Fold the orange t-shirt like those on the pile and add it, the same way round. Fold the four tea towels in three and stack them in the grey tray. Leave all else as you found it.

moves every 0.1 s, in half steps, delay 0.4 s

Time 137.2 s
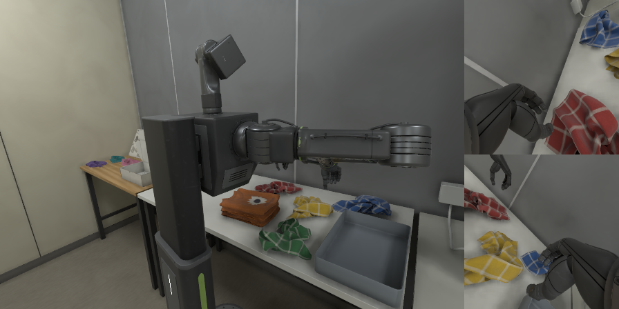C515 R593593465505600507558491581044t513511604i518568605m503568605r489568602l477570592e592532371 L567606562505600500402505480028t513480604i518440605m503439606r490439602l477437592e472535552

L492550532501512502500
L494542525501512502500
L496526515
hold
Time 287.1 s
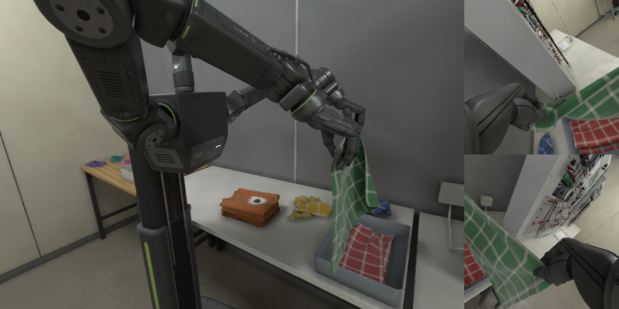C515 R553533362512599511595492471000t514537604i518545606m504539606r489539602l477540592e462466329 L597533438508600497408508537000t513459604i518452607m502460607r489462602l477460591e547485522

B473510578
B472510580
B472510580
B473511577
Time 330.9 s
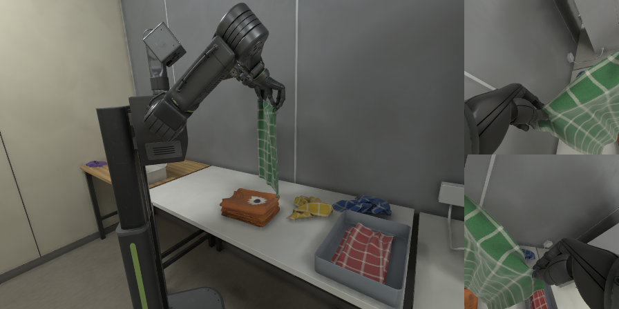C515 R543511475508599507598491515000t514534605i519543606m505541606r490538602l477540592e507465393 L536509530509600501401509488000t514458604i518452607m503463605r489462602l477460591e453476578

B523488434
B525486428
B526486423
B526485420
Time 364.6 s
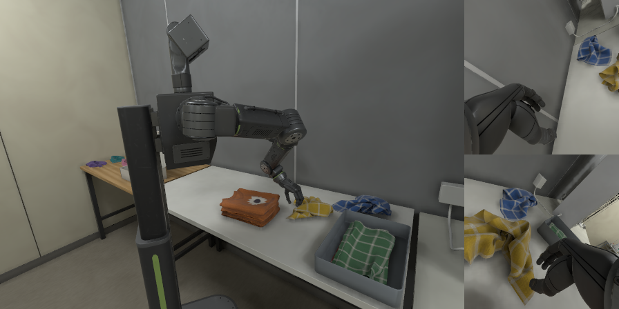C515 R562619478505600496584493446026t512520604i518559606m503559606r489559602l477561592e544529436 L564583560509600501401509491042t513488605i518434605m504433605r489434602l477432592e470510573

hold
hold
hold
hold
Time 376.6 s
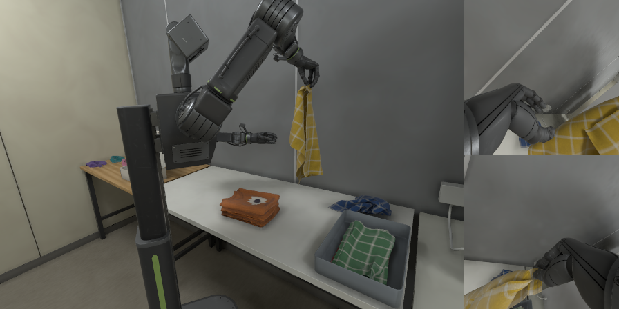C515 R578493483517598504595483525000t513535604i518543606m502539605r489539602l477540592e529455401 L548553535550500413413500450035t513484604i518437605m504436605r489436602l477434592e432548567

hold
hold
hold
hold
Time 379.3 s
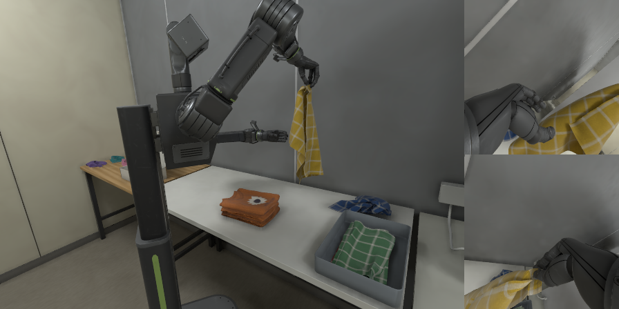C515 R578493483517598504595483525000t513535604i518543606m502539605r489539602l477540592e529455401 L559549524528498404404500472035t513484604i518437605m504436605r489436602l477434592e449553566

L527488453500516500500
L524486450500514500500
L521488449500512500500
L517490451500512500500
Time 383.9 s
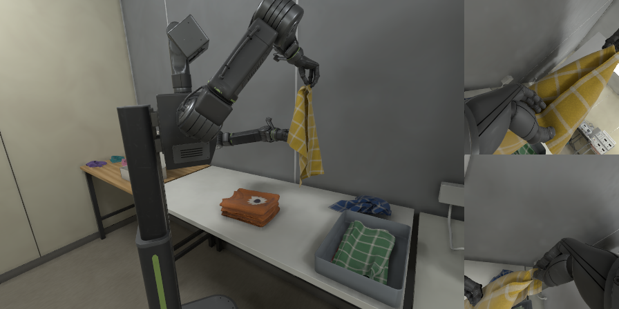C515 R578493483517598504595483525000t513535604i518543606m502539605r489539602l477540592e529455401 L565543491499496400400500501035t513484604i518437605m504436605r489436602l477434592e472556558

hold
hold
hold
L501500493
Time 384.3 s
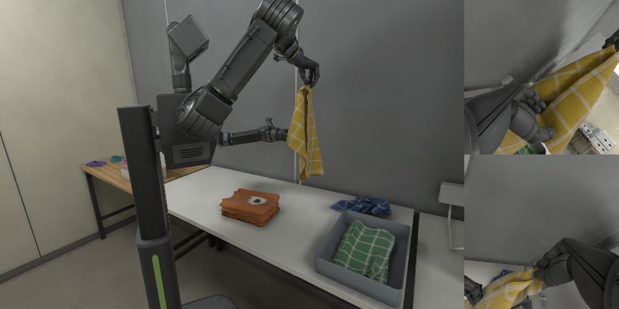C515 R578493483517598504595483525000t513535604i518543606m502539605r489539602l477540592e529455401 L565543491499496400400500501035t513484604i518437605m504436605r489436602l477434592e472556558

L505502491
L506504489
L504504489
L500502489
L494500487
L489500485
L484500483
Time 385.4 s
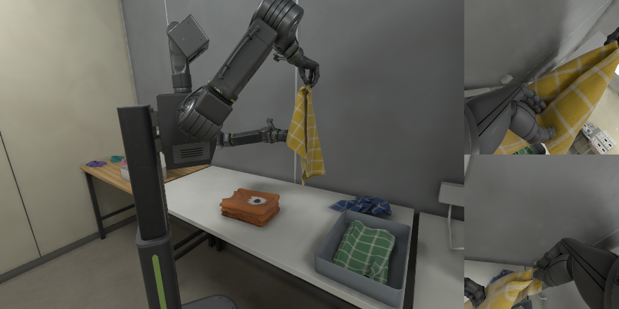C515 R578493483517599504595483525000t513535604i518543606m502539605r489539602l477540592e529455401 L566544489499496400400500501035t513484604i518437605m504436605r489436602l477434592e473557558

hold
hold
hold
hold
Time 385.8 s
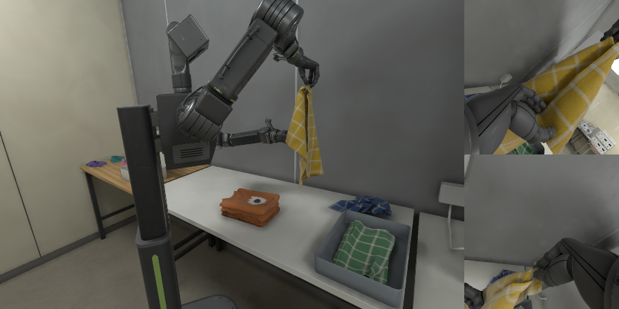C515 R578493483517598504595483525000t513535604i518543606m502539605r489539602l477540592e529455401 L564544487499496400400500501035t513484604i518437605m504436605r489436602l477434592e472557558

hold
hold
hold
hold
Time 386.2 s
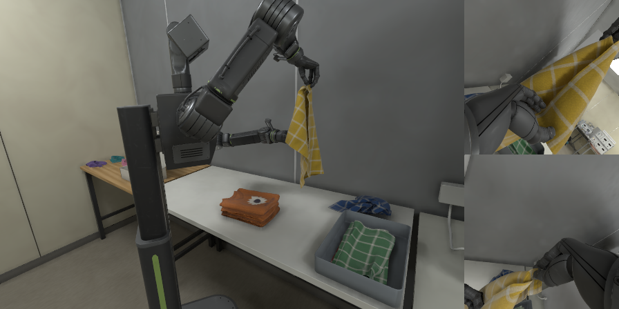C515 R578493483517599504595483525000t513535604i518543606m502539605r489539602l477540592e529455401 L564544487499496400400500501035t513484604i518437605m504436605r489436602l477434592e472557558

hold
hold
hold
hold
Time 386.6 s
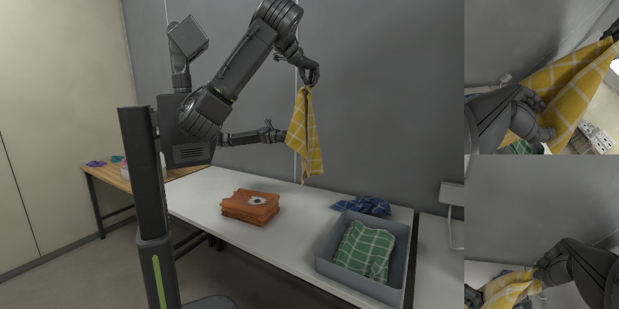C515 R578493483517598504595483525000t513535604i518543606m502539605r489539602l477540592e529455401 L564544487499496400400500501035t513484604i518437605m504436605r489436602l477434592e472557558

hold
hold
hold
L500504500
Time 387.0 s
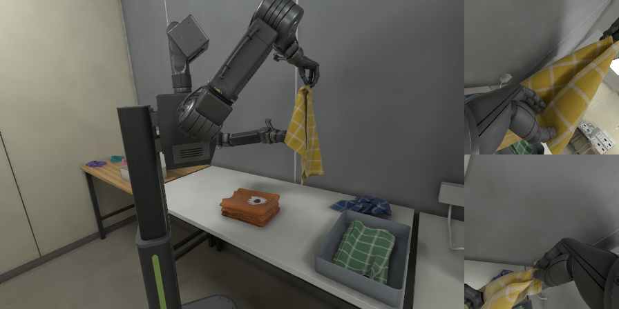C515 R578493483517598504595483525000t513535604i518543606m502539605r489539602l477540592e529455401 L564544487499496400400500501035t513484604i518437605m504436605r489436602l477434592e472557558

L500508500
L501514502
L503516501
L503520501
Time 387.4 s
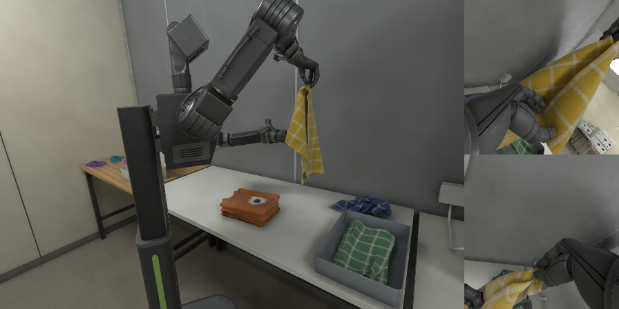C515 R578493483517598504595483525000t513535604i518543606m502539605r489539602l477540592e529455401 L564544487499496400400500501035t513484604i518437605m504436605r489436602l477434592e472557558

L504522500
L504522500
L504520500
L503518501
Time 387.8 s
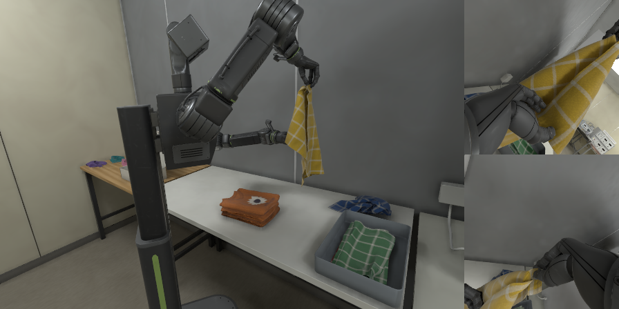C515 R578493483517598504595483525000t513535604i518543606m502539605r489539602l477540592e529455401 L564546487499496400400500501035t513484604i518437605m504436605r489436602l477434592e472558557

L503514501
hold
hold
hold
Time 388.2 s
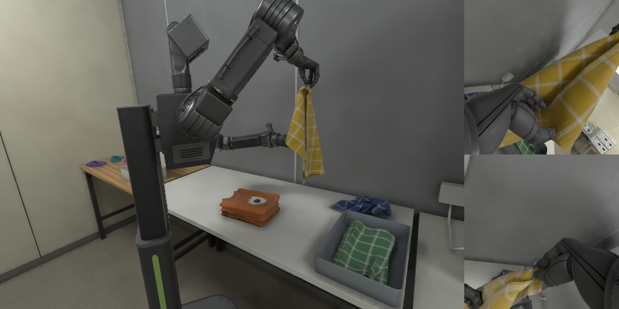C515 R578493483517598504595483525000t513535604i518543606m502539605r489539602l477540592e529455401 L565550488499496400400500501035t513484604i518437605m504436605r489436602l477434592e472560555

hold
hold
hold
hold
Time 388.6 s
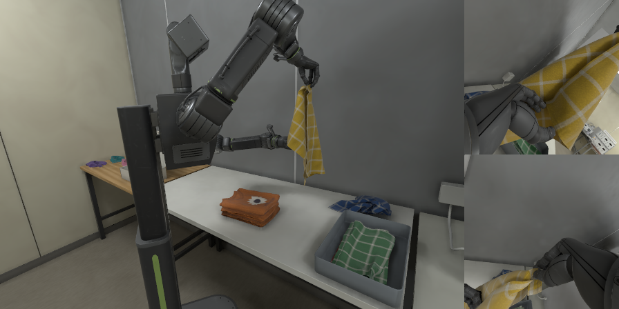C515 R578493483517598504595483525000t513535604i518543606m502539605r489539602l477540592e529455401 L566552488499496400400500501035t513484604i518437605m504436605r489436602l477434592e472562554

hold
hold
L497500499500506500500t500505500i500495500m500496500r500496500l500496500
L496498500500512500500t500506500r500495500l500495500
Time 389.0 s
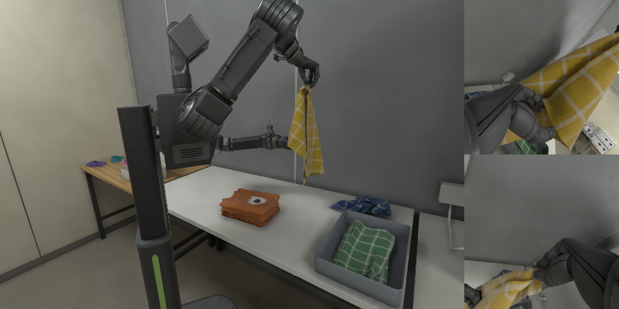C515 R578493483517598504595483525000t513535604i518543606m502539605r489539602l477540592e529455401 L566552488499496400400500501035t513484604i518437605m504436605r489436602l477434592e472562554

L494498501500518500500
L495496502500520500500i500498500
L495498502500522500500
L495496502500520500500
L496494500
L497490499502508499500
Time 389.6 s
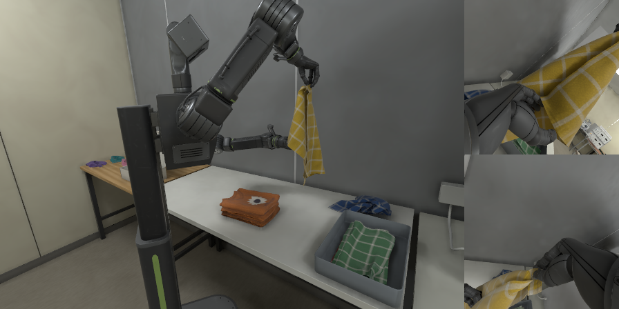C515 R578493483517598504595483525000t513535604i518543606m502539605r489539602l477540592e529455401 L565552488493496400400500507045t513490604i518432605m504432605r489431602l477430592e474561553

L497484497
L497480497
L497476497
L499472498e506484508
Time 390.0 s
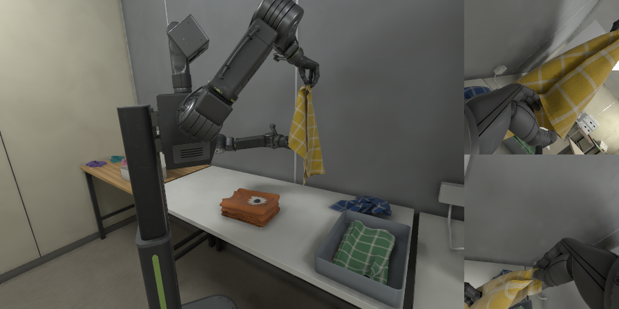C515 R578493483517599504595483525000t513535604i518543606m502539605r489539602l477540592e529455401 L565552489484496401401500516046t513490604i518432605m504432605r489431602l477430592e476561553

L499472498e506484508
L499472498e506486508
L497476499e505490506
L497480499e506492504
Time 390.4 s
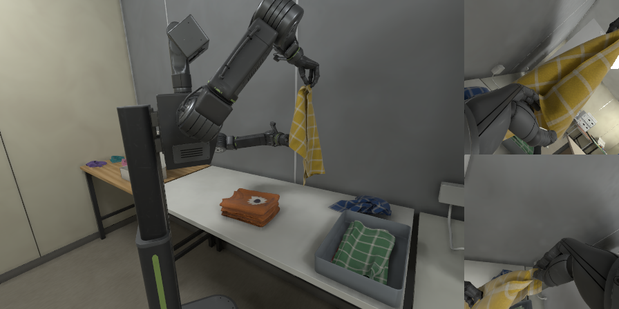C515 R578493483517598504595483525000t513535604i518543606m502539605r489539602l477540592e529455401 L564549489482497402402500518046t513490604i518432605m504432605r489431602l477430592e477560553

Le504496500
hold
hold
hold
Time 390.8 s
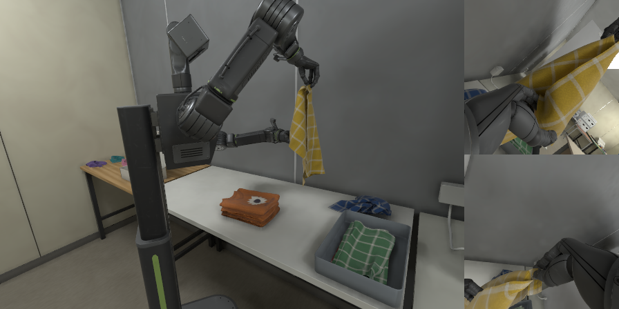C515 R578493483517599504595483525000t513535604i518543606m502539605r489539602l477540592e529455401 L564544489482497402402500518046t513490604i518432605m504432605r489431602l477430592e478557555

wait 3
L502498499
L503500501
L508500503
L509500505
L510500507
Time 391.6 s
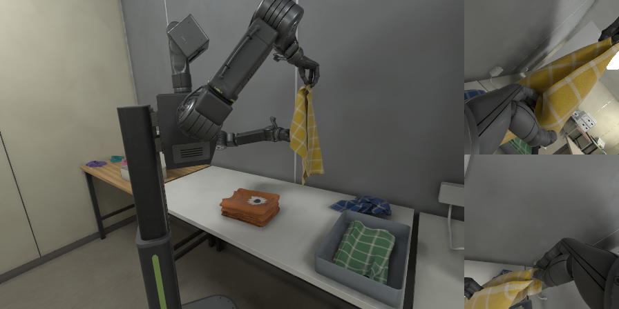C515 R578493483517599504595483525000t513535604i518543606m502539605r489539602l477540592e529455401 L564543489482497402402500518046t513490604i518432605m504432605r489431602l477430592e478557555

L509500505
hold
hold
hold
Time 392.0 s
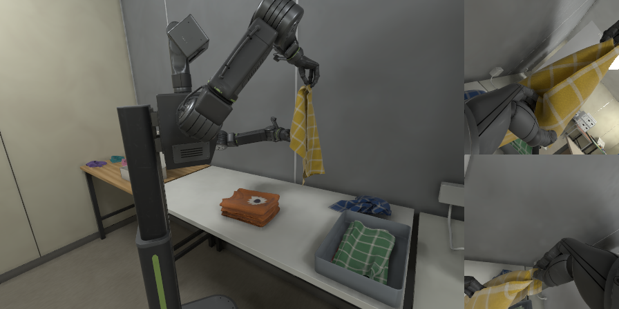C515 R578493483517598504595483525000t513535604i518543606m502539605r489539602l477540592e529455401 L566544490482497402402500518046t513490604i518432605m504432605r489431602l477430592e479557555

L497498499
hold
hold
hold
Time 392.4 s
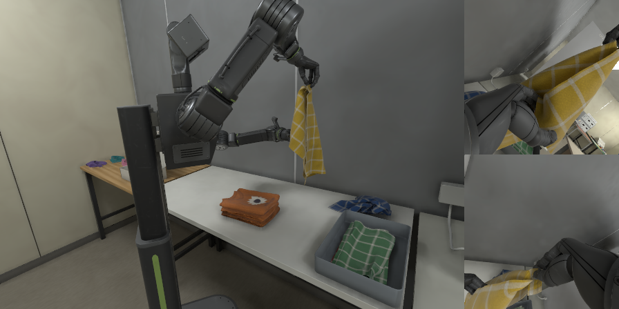C515 R578493483517598504595483525000t513535604i518543606m502539605r489539602l477540592e529455401 L567544491482497402402500518046t513490604i518432605m504432605r489431602l477430592e479557554

hold
hold
hold
hold
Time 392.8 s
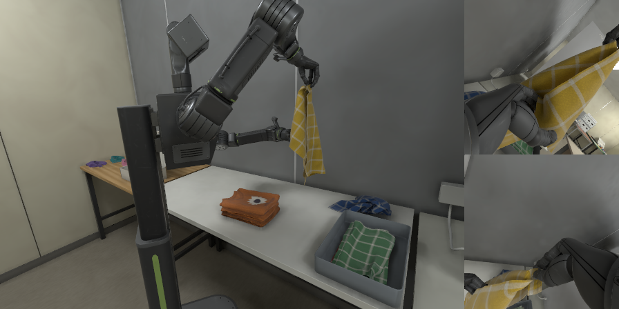C515 R578493483517598504595483525000t513535604i518543606m502539605r489539602l477540592e529455401 L567544491482497402402500518046t513490604i518432605m504432605r489431602l477430592e479557554

hold
hold
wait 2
Lt500494500i500505500m500505500r500505500l500504500
L496500500
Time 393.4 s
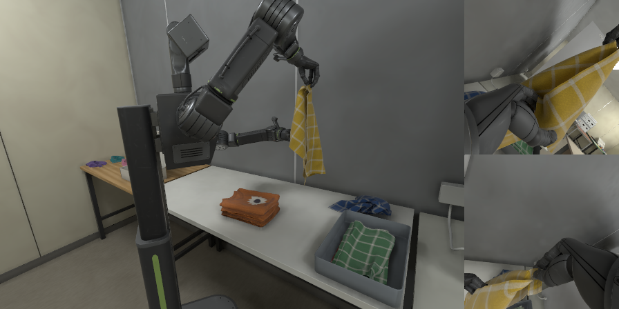C515 R578493483517598504595483525000t513535604i518543606m502539605r489539602l477540592e529455401 L567544491482497402402500518046t513490604i518432605m504432605r489431602l477430592e479557554

L495500502i500505500m500505500r500505500l500504500
L493500503t500496500i500505500m500505500r500505500l500504500
L493500503t500496500i500505500m500505500r500505500
L493500503i500504500m500505500r500505500l500504500
L493500503t500497500i500504500m500505500r500505500l500504500
L493500503t500496500i500504500m500505500r500505500l500504500
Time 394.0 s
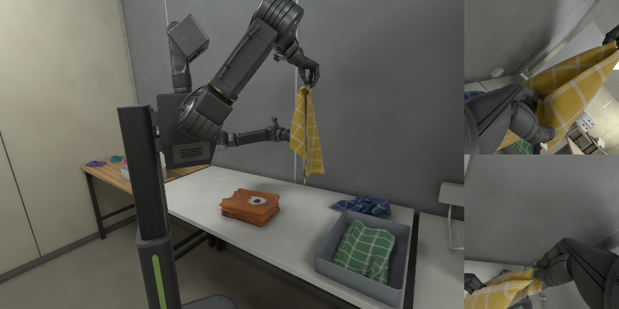C515 R578493483517599504595483525000t513535604i518543606m502539605r489539602l477540592e529455401 L567544491482497402402500518035t513485604i518437605m504437605r489436602l477434592e479557554

L493500503i500504500m500505500r500505500l500504500
L493500503t500496500i500504500m499505500r500505500l500505500
Lt500496500i500504500m499505500r500505500l500505500
L496498500t500496500i500504500m500505500r500506500l500506500
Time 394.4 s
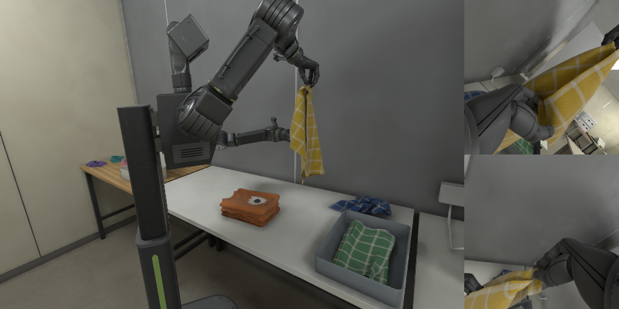C515 R578493483517599504595483525000t513535604i518543606m502539605r489539602l477540592e529455401 L566544492482497402402500518024t513480604i518443605m504444605r489443602l477439592e478557555

L497496499t500496500i500505500m500505500r500506500l500506500
L498494501t500496500i500505500m500505500r500506500l500506500
Lt500496500i500505500m500505500r500506500l500506500
Lt500496500i500505500m500506500r500506500l500506500
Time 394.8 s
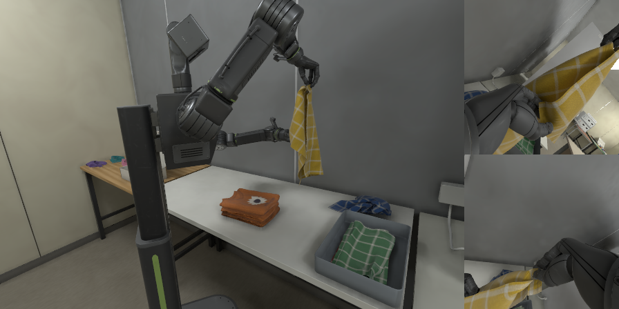C515 R578493483517598504595483525000t513535604i518543606m502539605r489539602l477540592e529455401 L565544493482497402402500518014t513476604i518448605m503450605r489450602l477446592e477557555

L497496499t500496500i500505500m500506500r500506500l500506500
Lt500495500i500505500m500506500r500505499l501506500
Lt499495500i500505499l501505499
Lt499494500i500506498
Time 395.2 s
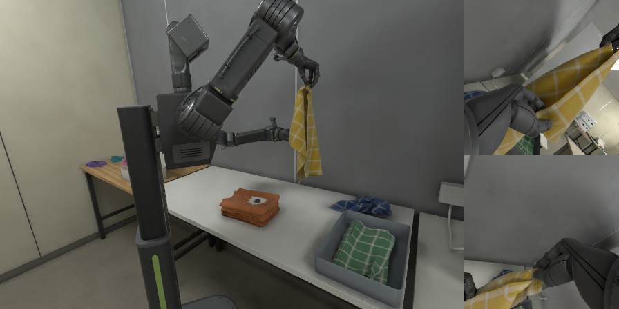C515 R578493483517598504595483525000t513535604i518543606m502539605r489539602l477540592e529455401 L565544493482497402402500518005t513472604i518453605m503456606r489456603l476452592e477557555

hold
Lt501486495i499507498m501505497
Lt503474489i498512495m501508495
Lt504467482i497517491m502511493
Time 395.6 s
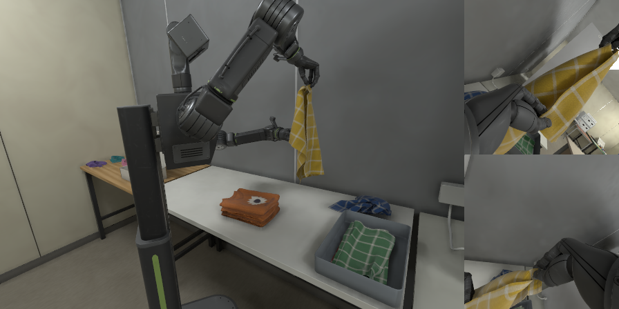C515 R578493483517598504595483525000t513535604i518543606m502539605r489539602l477540592e529455401 L565544493482497402402500518000t513470606i518458606m503460607r489462602l477460591e477557556

Li497517492
Lt503471484m502508495
Li497519491
hold
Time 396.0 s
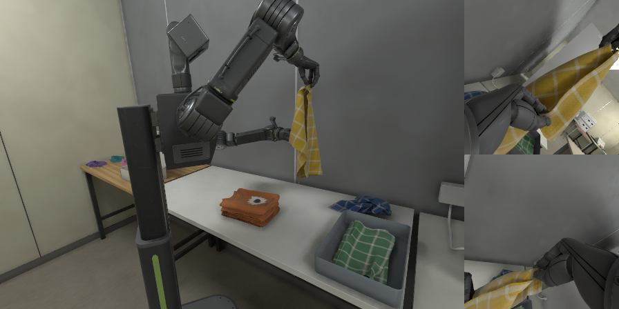C515 R578493483517598504595483525000t513535604i518543606m502539605r489539602l477540592e529455401 L565544493482497402402500518000t513466605i519458605m502461606r489462602l477460591e477557556

Lt502474485
hold
hold
hold
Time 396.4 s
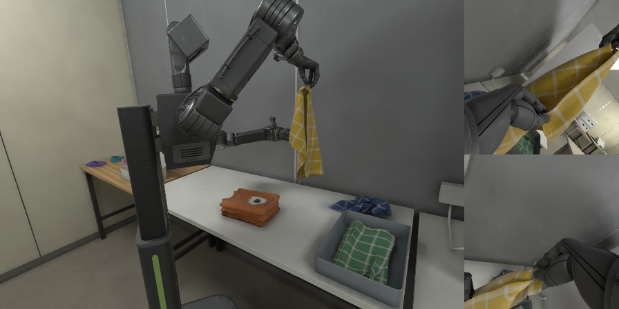C515 R578493483517598504595483525000t513535604i518543606m502539605r489539602l477540592e529455401 L565544493482497402402500518000t514463604i518457606m504462605r489462602l477460591e477557556

hold
hold
hold
hold
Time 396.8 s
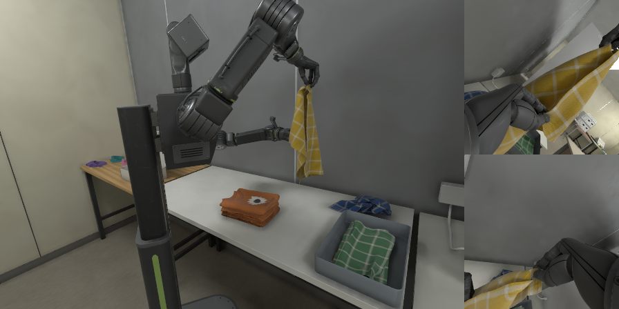C515 R578493483517598504595483525000t513535604i518543606m502539605r489539602l477540592e529455401 L565544493482497402402500518000t514463604i518457606m504462605r489462602l477460591e477557556

hold
hold
hold
hold
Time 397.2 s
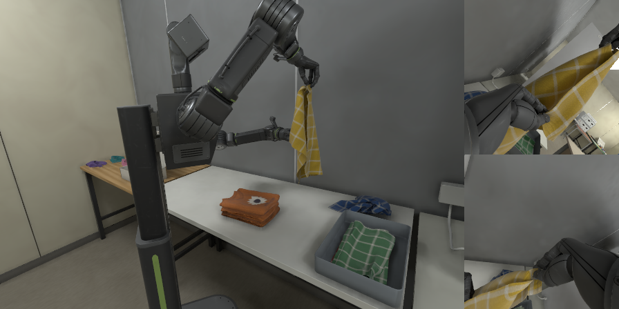C515 R578493483517598504595483525000t513535604i518543606m502539605r489539602l477540592e529455401 L565544493482497402402500518000t514463604i518457606m504462605r489462602l477460591e477557556

hold
hold
hold
hold
hold
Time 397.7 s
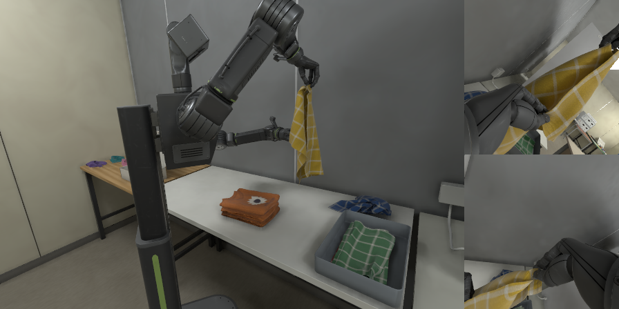C515 R578493483517598504595483525000t513535604i518543606m502539605r489539602l477540592e529455401 L565544493482497402402500518000t514463604i518457606m504462605r489462602l477460591e477557556

R497500497 L497500503504500498500
R496502495 L495498509506498499500
L494498516513498499500
R497504493 L493496518515496500500
R495506494501500502500 L492494521519496498500
R497506493 L492494526521496497500
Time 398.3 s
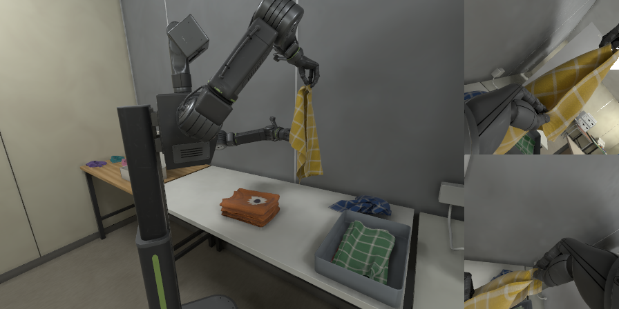C515 R578493483517599504595483525000t513535604i518543606m502539605r489539602l477540592e529455401 L565544494482498402402500518000t514463604i518457606m504462605r489462602l477460591e477557556

R495506494 L493492527523496498500e491462528
R497506493 L493492529526494499500e491458530
R495508494501502502500 L491490530528494499500e490454531
R496508491 L492488532528494499500
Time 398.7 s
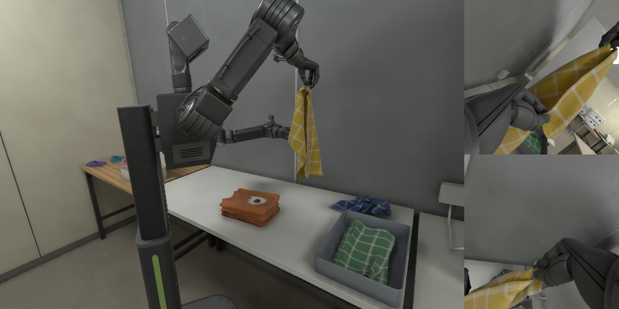C515 R578494482516599505595483525000t513535604i518543606m502539605r489539602l477540592e529456400 L564543497484508402401499516000t514463604i518457606m504462605r489462602l477460591e475552560

R494510492 L491486535530494498500
R496510491501500502500 L491484535531494497500
R496510491 L494482536534494498500
R495510489501500502500 L493480534534494498500
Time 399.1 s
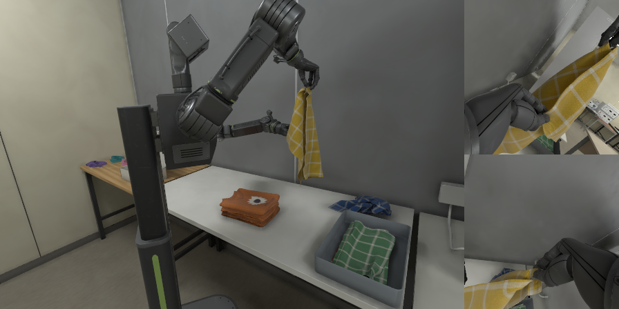C515 R577495482516599505596484525000t513535604i518543606m502539605r489539602l477540592e529456399 L563543502487520403401498512000t514463604i518456606m504462605r489462602l477460591e474547563

R495510489501502502500 L494476536536492497500
R493512490 L493476534536492497500
R493512490501502502500e499500498 L493472534538492496500
R493512490502500504500e500500496 L495472533539492498500
